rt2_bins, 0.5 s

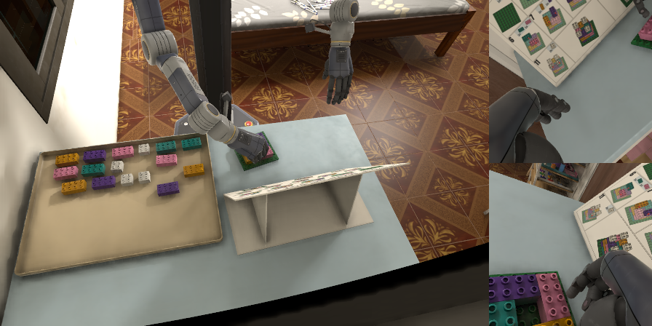R 507 158 43, -16 18 -97, 29 95 13, 22, tips 19 21 124, 15 73 125, 6 43 74, -10 40 66, -22 39 59. L 301 410 133, 0 0 -100, -100 0 0, 96, tips 15 12 123, 21 -106 124, 4 -106 125, -12 -107 122, -28 -104 102. Base. Camera 1063 82 836, -55 4 -84, 2 100 4

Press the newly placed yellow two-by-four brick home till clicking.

0 130 126 153 127 127 124 196 127 127 128 128 128 128 128 128 128 128 128 128 128 128 128 129 129 127 128 128 128 0 128 128 128 128 128 128 128 128 128 128 128 128 128 128 128 128 128 128
